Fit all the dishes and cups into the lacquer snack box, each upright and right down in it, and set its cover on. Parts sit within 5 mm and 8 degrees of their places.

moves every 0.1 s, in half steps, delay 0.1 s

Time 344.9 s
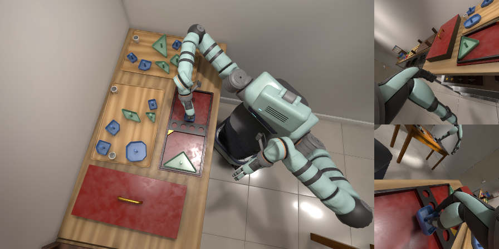C571 R506728342499600500524500403001t513530605i513551605m506537554e515688436 L562706273500600500577500564080t513510603i518411604m503410605e633661236

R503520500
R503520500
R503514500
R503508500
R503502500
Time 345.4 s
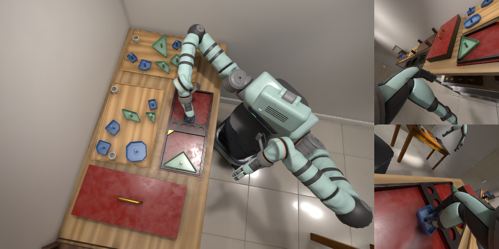C571 R506733342499600500524500403001t513530605i513551605m506537554e515688436 L562706273500600500577500564080t513510603i518411604m503410605e633661236

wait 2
Rt500504499i500496499
Rt501500500i500499500
Rt500499500i500501500
Rt500498500i500502500
Rt500498500i500502500
R503498500t500497500i500503500
Rt500493500i500506500m500500502
Ri500504500m500500504
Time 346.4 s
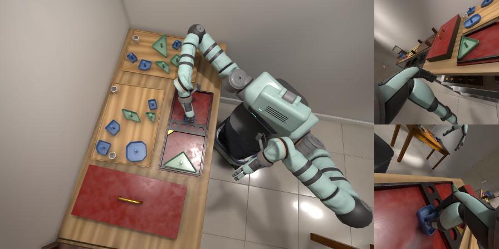C571 R507733342499600500524500403008t513526605i513555606m506537555e515688436 L562706273500600500577500564080t513510603i518411604m503410605e633661236

Rm500500505
Rt500497500m499500505
Rm500500502
Rm500500502
R503490500t500496500i500504500m500500502
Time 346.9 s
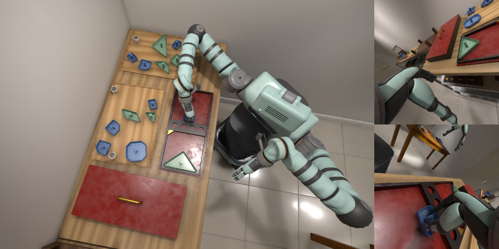C571 R507733342499600500524500403014t512521605i513558606m506536561e515688436 L562706273500600500577500564080t513510603i518411604m503410605e633661236

R501480502t500490500i500509500
R494468502500504500500t500490500i500510500
R482456507500510500500
R460460518500522500500
R432476528500536500500
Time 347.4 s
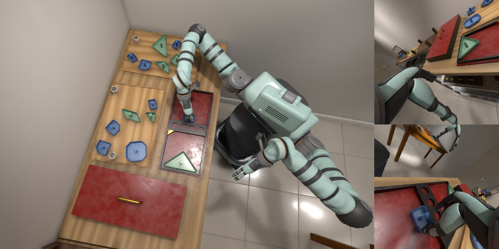C571 R499725345500600500511500401029t512511605i513568606m505536562e516688437 L562706273500600500577500564080t513510603i518411604m503410605e633661236

R414492535500544500500
R406498540500550500500
R403498539500552500500
R403496539501552502500
R403496539501552502500
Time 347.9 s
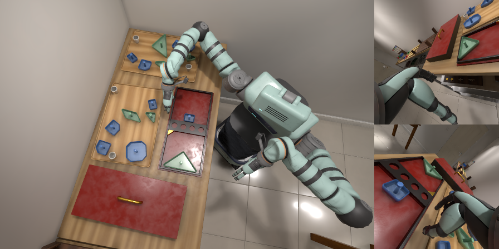C571 R475725355501600500469500405029t512511605i513568606m505536562e519687439 L562706274500600500577500564080t513510603i518411604m503410605e633661236

R403498539501552502500
R403498539501552502500
R401496538500552503500
R401498538501552504500
R403498539503552503500
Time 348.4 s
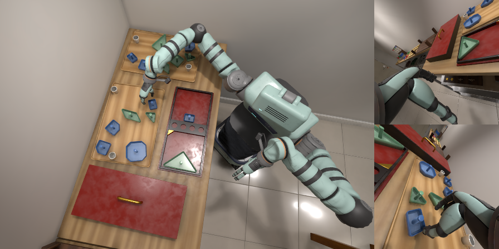C571 R447725366501600500428501431029t512511605i513568606m505536562e514688435 L562706274500600500577500564080t513510603i518411604m503410605e633661236

R403496539501552502500
R403496539500552503500
R403498539501552502500
R401498538503552503500e454510439
R406500534501550504500
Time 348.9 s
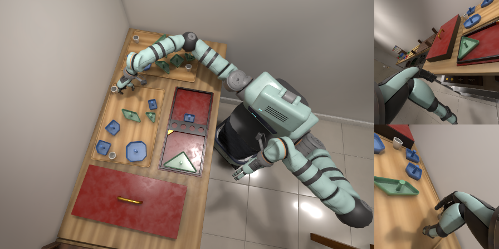C571 R420725377502600499404502473029t512511605i513568606m505536562e504691423 L562706274500600500577500564080t513510603i518411604m503410605e634661236

R418504532503544503500
R438512526503534503500
R463512515503522503500
R482508507503510503500
hold
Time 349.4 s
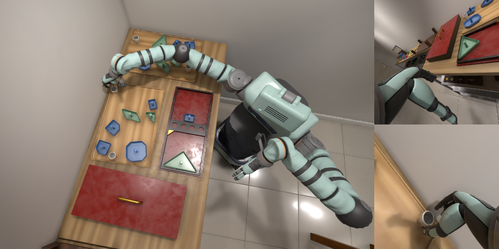C571 R404728383501600500400501500029t512511605i513568606m505536562e496694410 L562706274500600500577500564080t513510603i518411604m503410605e634661236

hold
hold
R504504499
R505514496t501502500i500498500
R505518496t500505499i500496499
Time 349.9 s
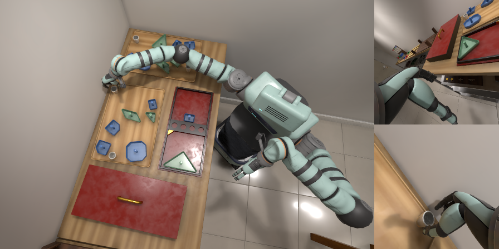C571 R404730382500600500400500500029t513511605i513568606m505536562e496695411 L562706273500600500577500564080t513510603i518411604m503410605e634661236

R504518499t500503500i500498500
R504514499t500505500i500495500
R504508499t500504500i500495500
R504502499t500504500
Rt500504500i500495500
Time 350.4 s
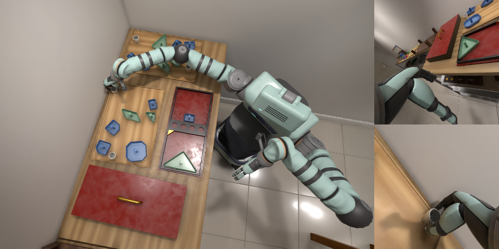C571 R405734382500600500400500500019t513517605i513561605m505536562e496696412 L562706274500600500577500564080t513510603i518411604m503410605e634661236

Rt500504500i500496500
Rt500504500i500496500
Rt500502499i500498499
Rt500506499i500494499m500500498
Rm500500497
R504494499t501507499i501493499
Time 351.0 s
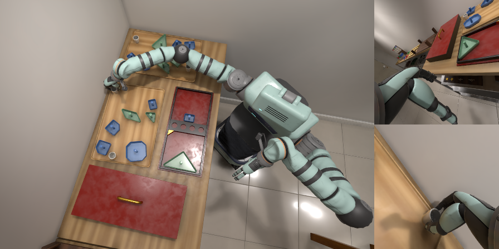C571 R405735382500600500400500500016t513519604i513559605m505536561e496696412 L562706274500600500577500564080t513510603i518411604m503410605e634661236

Ri501493499m500500497
Rt500507499
Rm500500497
hold
R503488500
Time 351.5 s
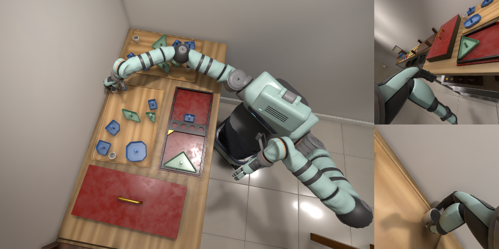C571 R405734382500600500400500500015t513520605i513558606m505537557e496696412 L562706274500600500577500564080t513510603i518411604m503410605e634661236

R503478500i501493498m500501498
R509458498
R518436493500498500500
R536436481500494500500
R561452464500488500500
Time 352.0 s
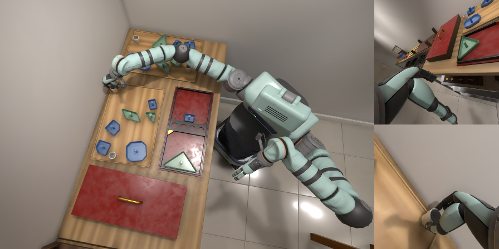C571 R407724381500600500400500499016t512520605i513558605m505537555e498692413 L562706274500600500577500564080t513510603i518411604m503410605e634661236

R581470453500484500500
R590486446499482498500
R593494443499482498500
R596498443499480498500
R596498443499480498500t501508498
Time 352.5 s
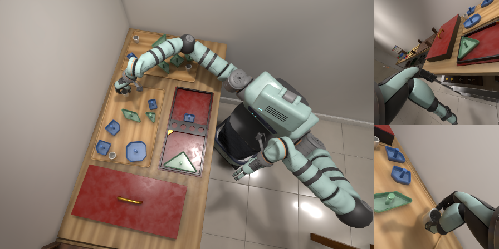C571 R429720367499600500401499483016t512520605i513558605m505538554e505689425 L562706274500600500577500564080t513510603i518411604m503410605e634661236

R596496443499480498500
R596496443499480498500
R598496442500480497500
R598498442500480497500
R596498443499480498500
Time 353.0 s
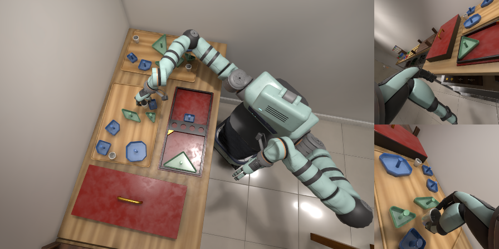C571 R455720352499600500406499465015t512520604i513558605m505538554e508688427 L562706274500600500577500564080t513510603i518411604m503410605e633661236

R596498443499480498500
R598496442500480497500e486492477
R592498444500482497500
R583500449499482498500
R565514462499486498500
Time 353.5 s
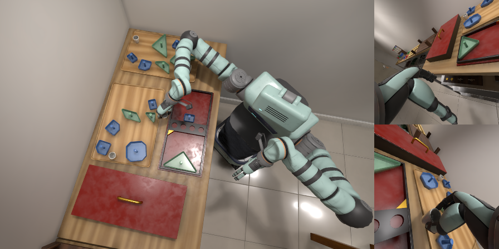C571 R480720336499600500414499449015t513520604i513558605m505538554e505686422 L562706273500600500577500564080t513510603i518411604m503410605e633661236

R540532480500492497500
R519538492
R507530496499498498500
R504518499
hold
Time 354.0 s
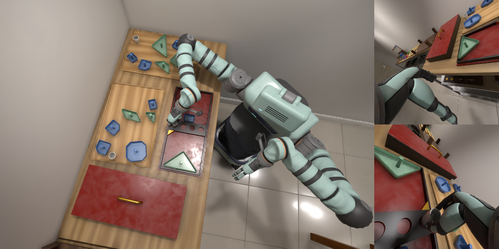C571 R487728332500600500417500444015t513520604i513558605m505538554e503688420 L562706273500600500577500564080t513510603i518411604m503410605e633661236

hold
hold
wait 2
R498498501
Rt502507499i500493499
hold
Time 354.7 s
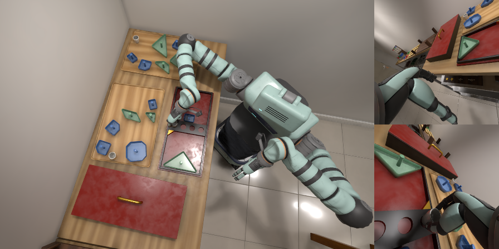C571 R487729332500600500417500444015t513520604i513559605m505538554e503688421 L562706273500600500577500564080t513510603i518411604m503410605e633661236

hold
R504498502501500502500
R504502502503500503500
R504508502
R503512500
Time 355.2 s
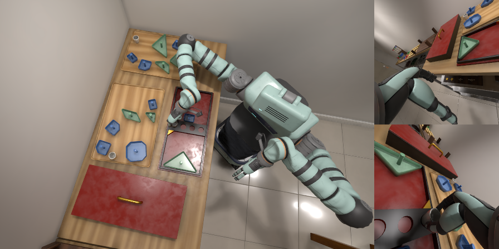C571 R487731332499600501417500444015t514520605i512559605m505537554e503688420 L562706273500600500577500564080t513510603i518411604m503410605e633661236

R501510502
R503506500
Rt499507499
R503498500
hold
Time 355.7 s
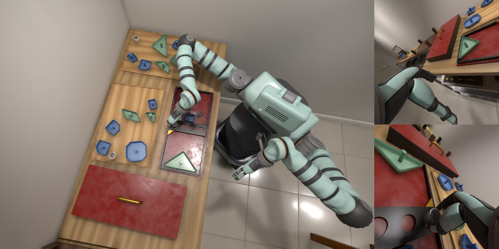C571 R487732332499600501417500444015t513520605i512559605m505537554e503689420 L562706273500600500577500564080t513510603i518411604m503410605e633661236

hold
Rt500503499i501496499
Rt501500500i500500501
Rt500499500i500501500
Rt500498500i500502500
Rt500498500i500502499
Rt500497500i500503500
Rt500492500i500508500m500499503
Rm500500505
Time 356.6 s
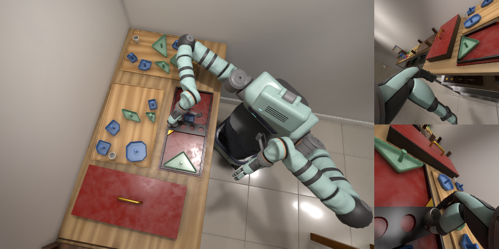C571 R487732332499600501417500444023t513515605i512564605m505537555e503689421 L562706273500600500577500564080t513510603i518411604m503410605e633661236

Rm500500505
Rm500500505
hold
hold
R503492500t500507500i501494500m500500501
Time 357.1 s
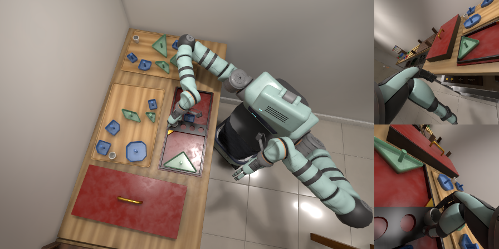C571 R487732332499600501417500444030t513510605i512569605m505537562e503689421 L562706273500600500577500564080t513510603i518411604m503410605e633661236

R503482500t500511500i501489500
R499470506498502501500t500504500i501496500
R494458515498506501500t500501500i500499500
R485462536500516500500t500504500i500497500
R475480560500526500500t500504499i500494499
